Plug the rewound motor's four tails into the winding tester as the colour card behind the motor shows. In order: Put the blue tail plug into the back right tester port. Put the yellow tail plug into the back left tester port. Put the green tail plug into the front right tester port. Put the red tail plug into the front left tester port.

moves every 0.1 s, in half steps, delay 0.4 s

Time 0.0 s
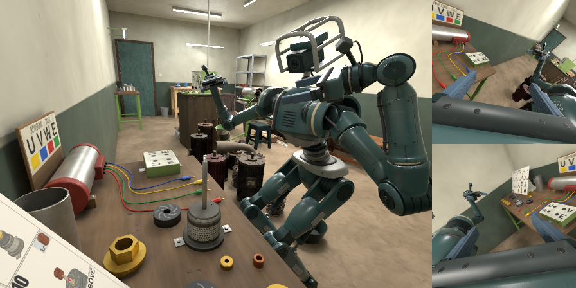C518 R500509504513518402405530493110e525565573 L553504392427526563555467577110e617561354

hold
B501501501
B503505502
B505511504
B508516506
B510521508
B512525510
B514529512
B516532513
B518535514
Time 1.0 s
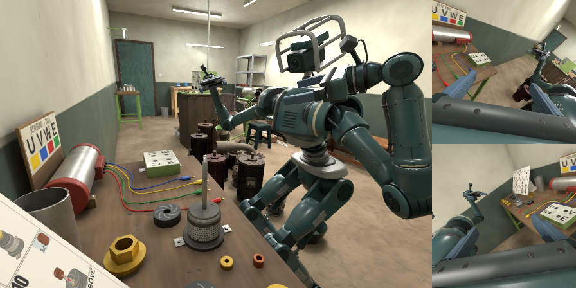C518 R499509498514518403405530492110e523565568 L553504388426526562554467578110e618561350

B518537515
B519538516
B519538516
B519538515
B517536514
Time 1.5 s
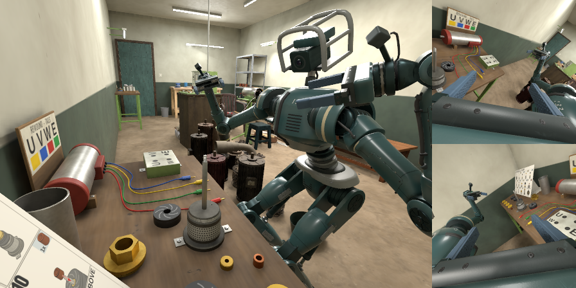C518 R494509474518518403406530488110e514565541 L553504366423527558550467580110e621561329

B516534514
B516531513
B514528511
B512525510
B510520508
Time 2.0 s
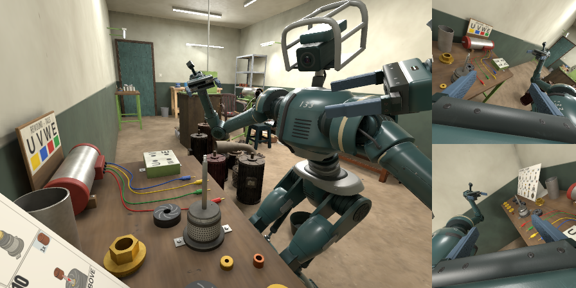C518 R491509448523518404406530483110e508565520 L555504343420526555546467583110e624561312

B508515506
B505510504
hold
hold
hold
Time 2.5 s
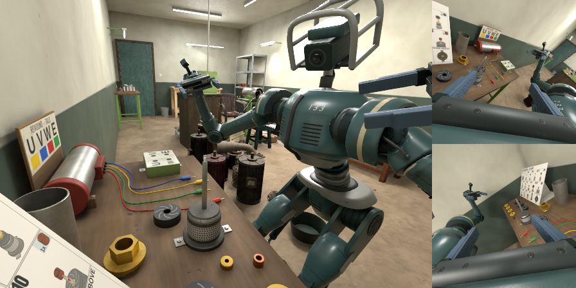C518 R489509426527518406407530479110e503565498 L558504325418526551542467584110e628561296

hold
hold
hold
hold
E487504
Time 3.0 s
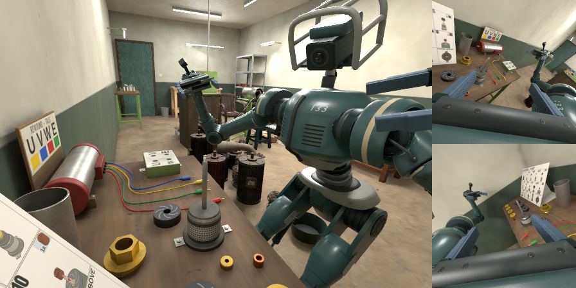C518 R489509424528518406407530478110e502565497 L558504323418527551542467585110e628561295

E460511
E426521
E395530
E375535
E370536
E381533
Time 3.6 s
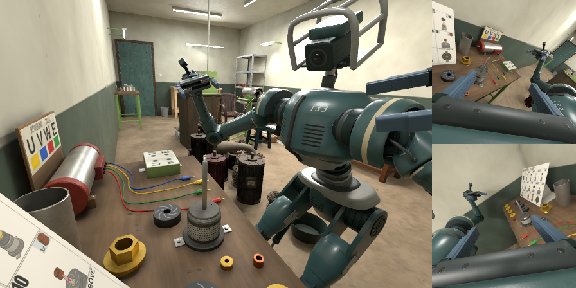C518 R489509424528518406407530478110e502565497 L558504323418526551542467585110e628561295

E408526
E445516
hold
hold
hold
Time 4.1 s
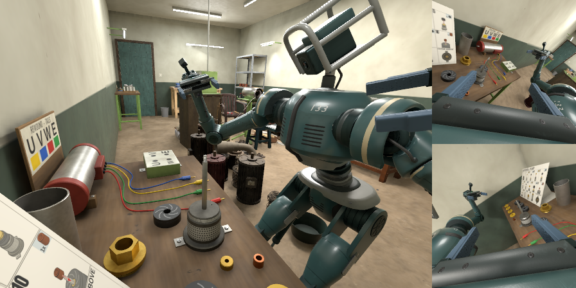C518 R489509424528518406407530478110e502565497 L558504323418526551542467585110e628561295

hold
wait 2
R497508496508504497500
R492518491515508495489
R489528486523512492500
R484534480528516489483
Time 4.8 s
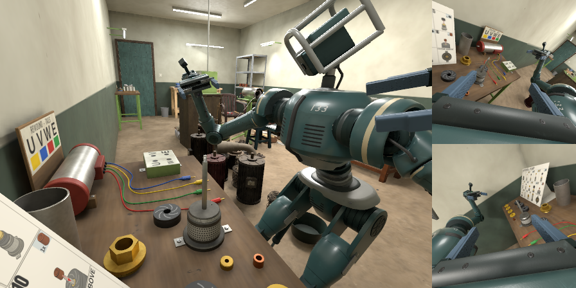C518 R489509424528518406407530478110e502565497 L558504323418526551542467585110e628561295

R482538479532518488500
R480538479534518488487
R478536480534518486500
R478534480532518486486
R478534480532518488500
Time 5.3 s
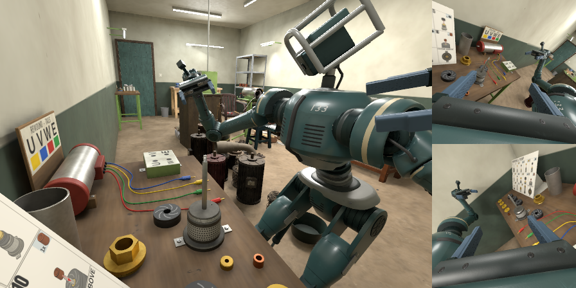C518 R487514421521531407408538491090e502562500 L558504323418526551542467585110e628561295

R476534480534518488487
R474532480534518488500
R476532480532518488487
R476530480532518488500
R476530482532518488487e481460475
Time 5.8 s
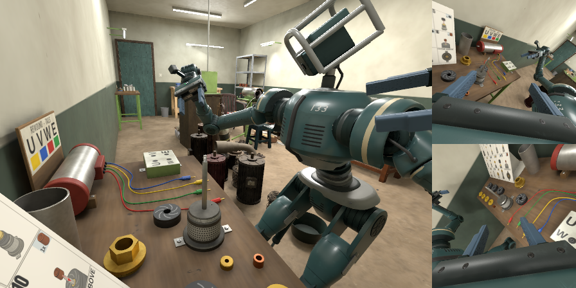C518 R480525415512559420415547522062e496551499 L558504323418526551542467585110e628561295

R476528482534518488500e481450475
R477528484534518488500e484446479
R479528484532518488500e485446474
R479528485532518488500e490446477
R481526487532518488500e488444470
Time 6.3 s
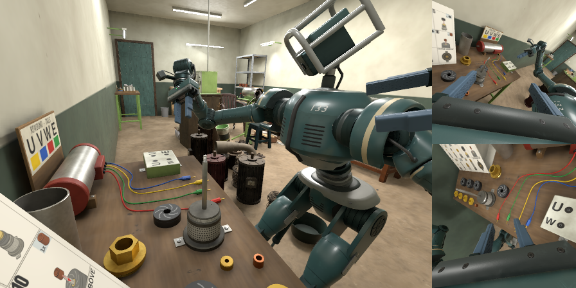C518 R474532411508578438425546547036e492544492 L558504323418527551542467585110e628561295

R481526487532518488500e492444465 Le500500498
R484526489534518488500e495446462
R484522489532518488500e496444456
R486522492532518488500e497450450
R489524494532518488500e499454447
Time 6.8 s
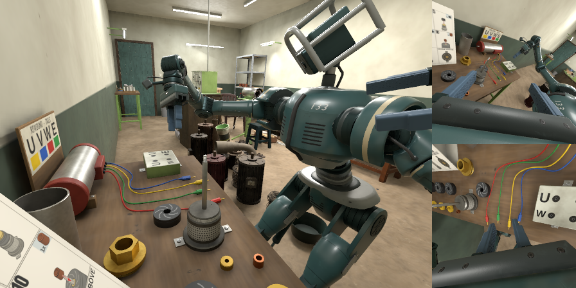C518 R469540407510592463440535572034e488529486 L558504323418527551542467585110e628561295

R493524495534518488500e505456446
R495522495532516488500e505460440
R497516496527514491500e508470452
R498512500519510493500e506480464
R498506500509506496500e505488483
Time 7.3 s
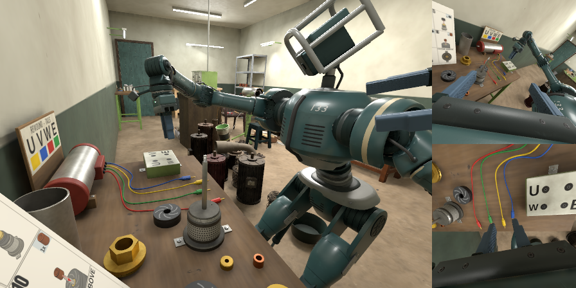C518 R465546404517598490456516589034e487516473 L558504323418526551542467585110e628561295

hold
hold
R505516503501500494500e497504496
R510536508505500485500e499508494
R519564513508500478500
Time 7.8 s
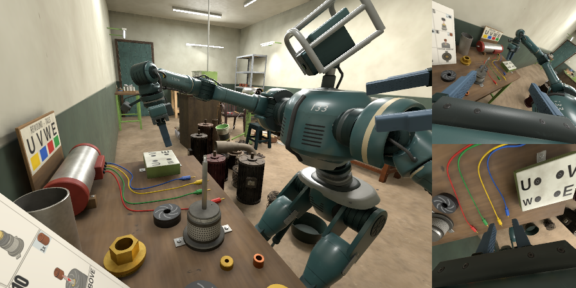C518 R464550404525596509467500595034e489509462 L558504323418526551542467585110e628561295

R527584515508500474500
R532590519508500476500
R531580517507500481500
R524558512504502487500
R514536508503502491500
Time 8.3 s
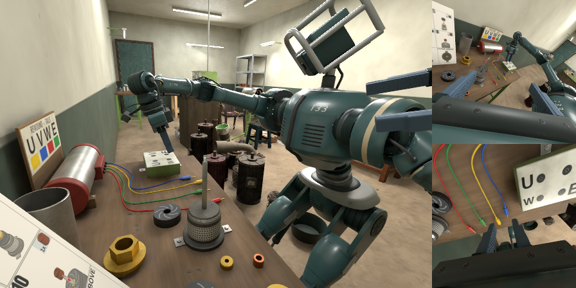C518 R466557405533594512468500595034e488511461 L558504323418526551542467585110e628561295

R507516503
hold
hold
hold
R504510501
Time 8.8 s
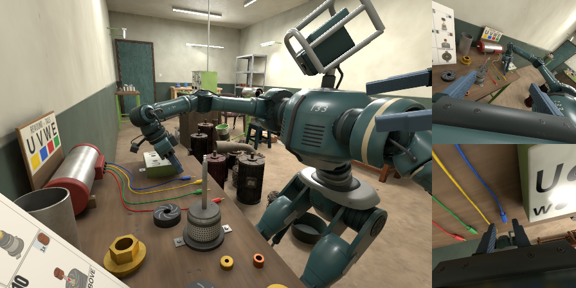C518 R472575409548586516469500595034e487522463 L558504323418527551542467585110e628561295

R511522504
R513528506
R513526504500500500491
R513522504
R511516504
R504508501
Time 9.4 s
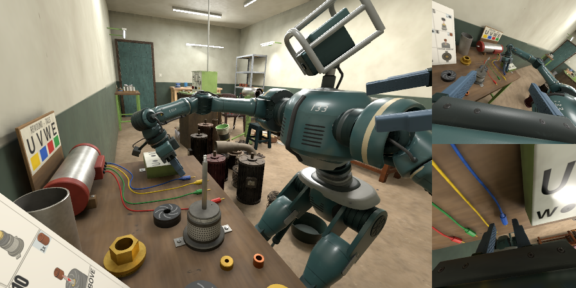C518 R474578409548586516469500595034e487523464 L558504323418526551542467585110e628561295

hold
hold
R500500500500500500482
hold
hold
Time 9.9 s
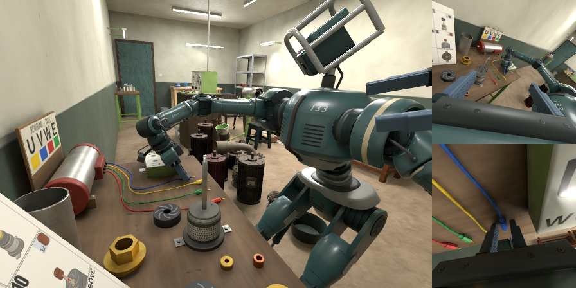C518 R477583410548586516469500595025e486525466 L558504323418526551542467585110e628561295

hold
hold
hold
R498484500495498507500
R496466503491496516500
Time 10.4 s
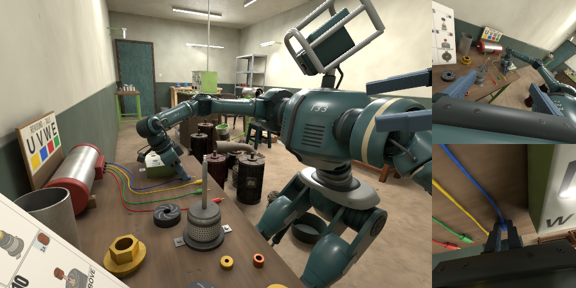C518 R477583410548586516469500595014e486525466 L558504323418526551542467585110e628561295

R493446507486494523500
R488436510481492528500
R479436516479490532500
R475442521480490534500e515460562
R470448524479492532500
R464454527479492532500
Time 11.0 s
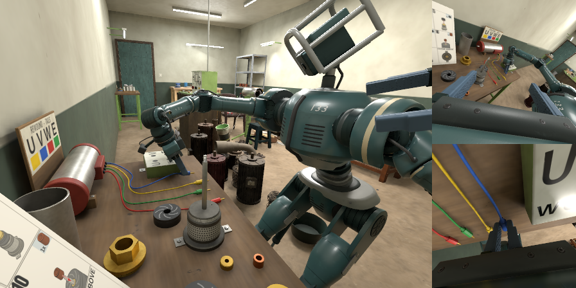C518 R476575411536593511465503594014e487518475 L558504323418526551542467585110e628561295

R461462531479490532500
R457466534480490534500
R455472534480492534500
R453478535479492532500
R453484535479490532500
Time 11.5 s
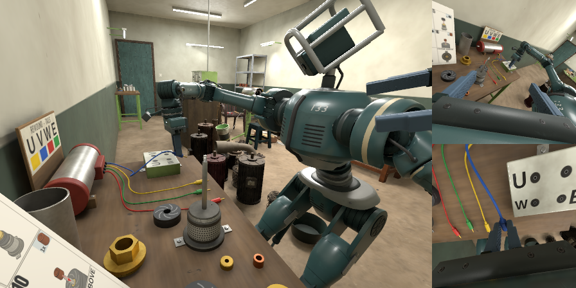C518 R469562416510599495457508590014e491512489 L558504323418526551542467585110e628561295

R454488537480490534500
R455494534480492534500
R457500534479492532500
R459506532479490532500
R463508529480490534500
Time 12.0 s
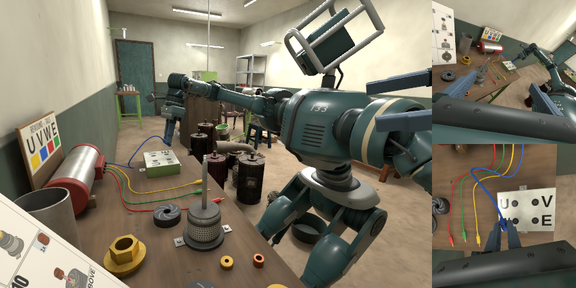C518 R457555426481595476446510584014e498514506 L558504323418526551542467585110e628561295

R468512526480492534500
R471518521479492532500
R477524516479490532500
R482524511479490532500
R489520508483492528500
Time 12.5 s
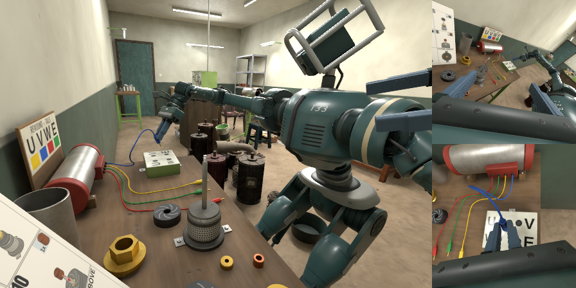C518 R445556435455577455436506576014e510523524 L558504323418526551542467585110e628561295

R494516503487496519500
R500510500494498509500
hold
R500500500
hold
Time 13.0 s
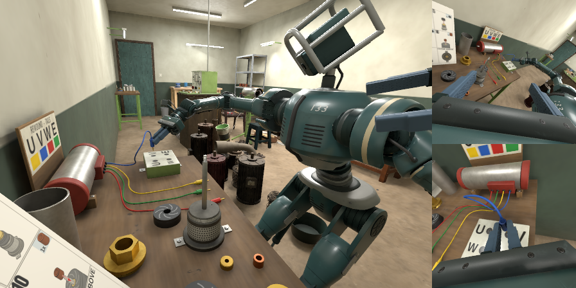C518 R440561438441555441429501571014e518528530 L558504323418526551542467585110e628561295

hold
R500506500
R502510502
R502514502498500500500
R500514500
R500514500
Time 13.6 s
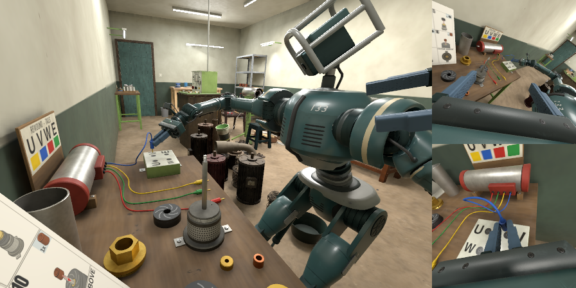C518 R440562438440551439429500570014e519528531 L558504323418526551542467585110e628561295

R500512500
R500512500
R500514500
hold
hold
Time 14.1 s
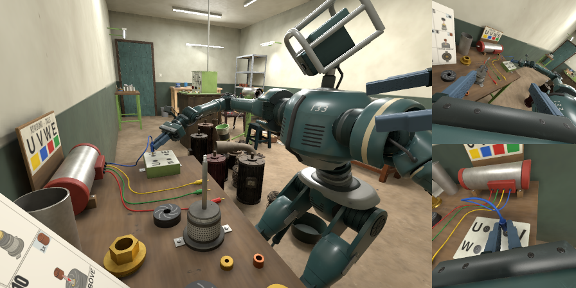C518 R440566438440550438429501570014e519529531 L558504323418526551542467585110e628561295

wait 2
R500516502502500498500
R500526502504500497500
R500532502505500495500
R500532502507500493500
R500534502
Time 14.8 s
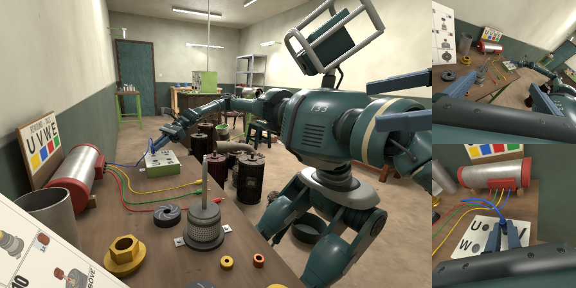C518 R441567438440550438429501570014e519529531 L558504323418526551542467585110e628561295

R500536502507502493500
hold
hold
R500534502506500491500
hold
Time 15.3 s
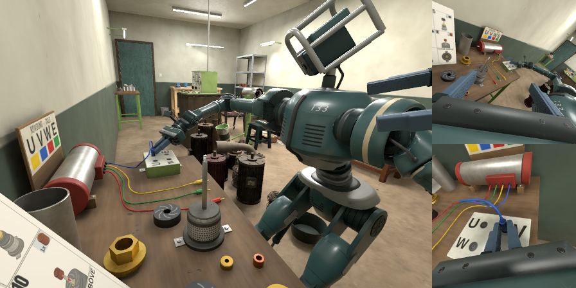C518 R441570438440551438428500570014e518530531 L559504323418526551542467585110e628561295

hold
R500522502505500495500
R500514502503500495500
R500504502500500498500
R500496500498502500500
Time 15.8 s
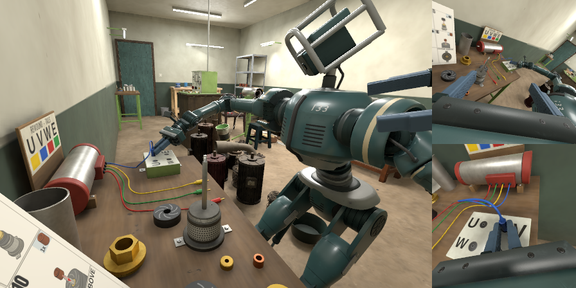C518 R441571438440551438428500570014e518530531 L559504323418526551542467585110e628561295

R500494500
R500494500500500502500
hold
hold
R500494500498500500510
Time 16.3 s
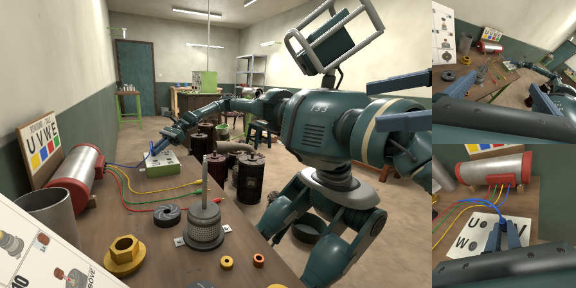C518 R441571438440551438429501570014e519530531 L558504323418526551542467585110e628561295

R500494500498500500508
R500498502
hold
hold
hold
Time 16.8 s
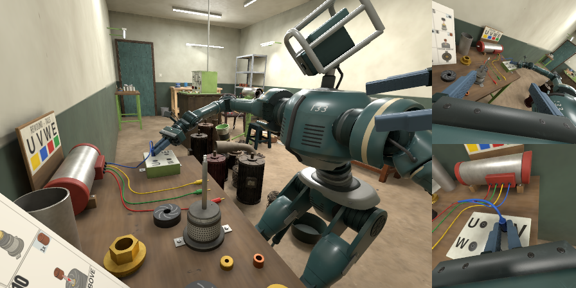C518 R441570438440551438429501570016e519530531 L558504323418527551542467585110e628561295

hold
hold
R507492507505502495512
R519482515510504486500
R531470517516504477500
R541468513521506472500
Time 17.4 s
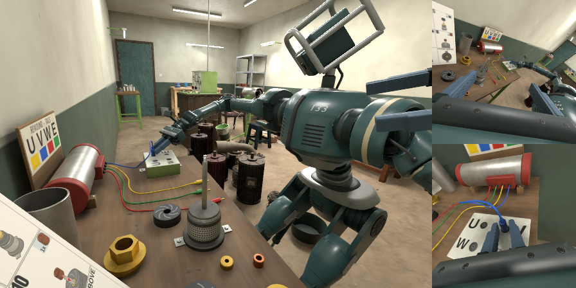C518 R441570439440550438429501570022e519530531 L558504323418526551542467585110e628561295

R545468500523506469500e481476487 Le500500500
R545472488523506467500
R542478476523508467500
R541486468525508467500
R541488458525506467500
